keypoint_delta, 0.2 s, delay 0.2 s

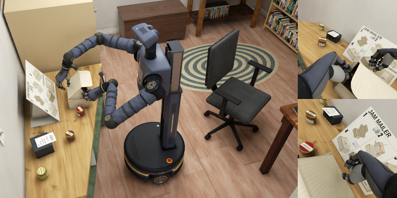R -570 1372 1539, 11 99 8, -70 14 -70, 18, tips 15 30 124, 21 63 126, 4 63 126, -13 64 121, -28 66 109. L -435 1382 1481, -78 47 42, 45 -4 89, 3, tips 16 -34 126, 21 -53 126, 4 -50 124, -12 -50 121, -28 -49 110. Base. Camera 1513, 1 69 72, 100 -1 0

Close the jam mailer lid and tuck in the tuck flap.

R503523498494500500501499505t500500500i500499500m500500500l500500500 L499500501499502496503501505t497487496i500506498m500501500r500500500l500500500 B500500500
